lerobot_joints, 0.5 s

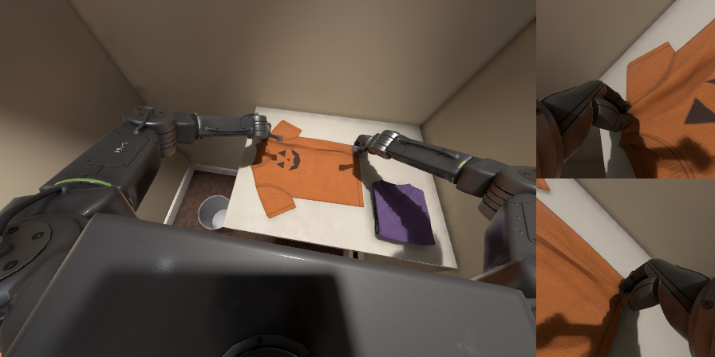R joints 69 44 -104 74 42 -32 63, 611 -276 21, 1 0 -100, 100 1 1, 1, tips 13 36 103, 18 50 106, 3 48 105, -11 43 103, -24 44 92. L joints 68 24 -102 73 34 -49 78, 611 103 20, 0 0 -100, -100 0 0, 0, tips 13 -38 102, 16 -50 105, 4 -49 105, -10 -43 102, -24 -46 92. Torso joints 809. Base. Camera 119 10 639, 44 8 -89, 17 -99 0
{"right_j1.pos": 68.6, "right_j2.pos": 44.3, "right_j3.pos": -104.0, "right_j4.pos": 74.5, "right_j5.pos": 41.8, "right_j6.pos": -32.1, "right_j7.pos": 63.2, "right_grip.pos": 1, "right_thumb_x.pos": 13.2, "right_thumb_y.pos": 36.1, "right_thumb_z.pos": 102.8, "right_index_x.pos": 17.9, "right_index_y.pos": 50.4, "right_index_z.pos": 106.2, "right_middle_x.pos": 2.9, "right_middle_y.pos": 48.1, "right_middle_z.pos": 105.2, "right_ring_x.pos": -10.8, "right_ring_y.pos": 42.5, "right_ring_z.pos": 102.6, "right_little_x.pos": -23.5, "right_little_y.pos": 43.7, "right_little_z.pos": 92.0, "left_j1.pos": 67.5, "left_j2.pos": 24.4, "left_j3.pos": -102.2, "left_j4.pos": 73.3, "left_j5.pos": 34.1, "left_j6.pos": -48.6, "left_j7.pos": 78.2, "left_grip.pos": 0, "left_thumb_x.pos": 13.2, "left_thumb_y.pos": -37.7, "left_thumb_z.pos": 102.3, "left_index_x.pos": 16.0, "left_index_y.pos": -49.6, "left_index_z.pos": 104.9, "left_middle_x.pos": 4.1, "left_middle_y.pos": -48.5, "left_middle_z.pos": 104.7, "left_ring_x.pos": -10.4, "left_ring_y.pos": -43.4, "left_ring_z.pos": 102.0, "left_little_x.pos": -23.6, "left_little_y.pos": -45.7, "left_little_z.pos": 92.0, "t1.pos": 809.2, "forward.pos": 0.0, "left.pos": 0.0, "turn_left.pos": 0.0}

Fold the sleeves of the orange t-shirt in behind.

{"right_j1.pos": 71.8, "right_j2.pos": 51.4, "right_j3.pos": -102.7, "right_j4.pos": 87.2, "right_j5.pos": 40.8, "right_j6.pos": -38.6, "right_j7.pos": 64.5, "right_grip.pos": 0, "right_thumb_x.pos": 18.3, "right_thumb_y.pos": 68.1, "right_thumb_z.pos": 81.8, "right_index_x.pos": 16.3, "right_index_y.pos": 27.0, "right_index_z.pos": 95.4, "right_middle_x.pos": 4.0, "right_middle_y.pos": 36.6, "right_middle_z.pos": 99.5, "right_ring_x.pos": -10.8, "right_ring_y.pos": 41.0, "right_ring_z.pos": 102.6, "right_little_x.pos": -23.5, "right_little_y.pos": 43.0, "right_little_z.pos": 92.0, "left_j1.pos": 70.7, "left_j2.pos": 30.1, "left_j3.pos": -100.8, "left_j4.pos": 86.2, "left_j5.pos": 34.2, "left_j6.pos": -55.9, "left_j7.pos": 79.7, "left_grip.pos": 0, "left_thumb_x.pos": 18.2, "left_thumb_y.pos": -67.3, "left_thumb_z.pos": 83.1, "left_index_x.pos": 16.6, "left_index_y.pos": -29.8, "left_index_z.pos": 95.9, "left_middle_x.pos": 4.2, "left_middle_y.pos": -38.0, "left_middle_z.pos": 99.7, "left_ring_x.pos": -10.4, "left_ring_y.pos": -43.3, "left_ring_z.pos": 102.0, "left_little_x.pos": -23.6, "left_little_y.pos": -45.2, "left_little_z.pos": 92.0, "t1.pos": 809.6, "forward.pos": 0.0, "left.pos": 0.0, "turn_left.pos": 0.0}
